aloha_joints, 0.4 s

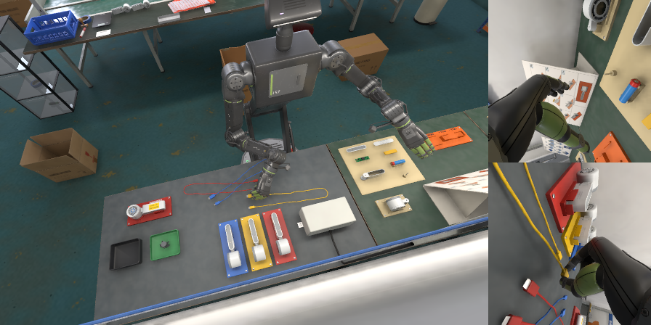R joints 12 10 -29 110 -40 -98 7, 444 -253 44, -7 -71 -70, 99 -10 1, 4, tips 15 34 125, 15 60 126, 6 44 64, -10 42 57, -22 41 52. L joints 6 49 3 120 8 -84 -9, 450 494 163, 6 73 -68, -100 9 1, 96, tips 15 12 123, 21 -106 124, 4 -106 125, -13 -107 122, -28 -104 102. Torso joints 434. Base. Camera 821 -311 1043, -49 5 -87, 23 97 -7
[0.110, 0.847, 0.048, 2.092, 0.137, -1.469, -0.158, 1.00, 0.015, 0.012, 0.123, 0.021, -0.106, 0.124, 0.004, -0.106, 0.125, -0.013, -0.107, 0.122, -0.028, -0.104, 0.102, 0.203, 0.181, -0.511, 1.917, -0.705, -1.711, 0.126, 0.04, 0.015, 0.034, 0.125, 0.015, 0.060, 0.126, 0.006, 0.044, 0.064, -0.010, 0.042, 0.057, -0.022, 0.041, 0.052, 0.434, 0.000, 0.000, 0.000]

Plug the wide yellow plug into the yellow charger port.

[0.110, 0.847, 0.047, 2.093, 0.137, -1.470, -0.158, 1.00, 0.015, 0.012, 0.123, 0.021, -0.106, 0.124, 0.004, -0.106, 0.125, -0.013, -0.107, 0.122, -0.028, -0.104, 0.102, 0.208, 0.179, -0.510, 1.926, -0.706, -1.722, 0.115, 0.00, 0.016, 0.042, 0.122, 0.017, 0.052, 0.124, 0.006, 0.045, 0.064, -0.011, 0.042, 0.056, -0.021, 0.041, 0.052, 0.434, 0.000, 0.000, 0.000]
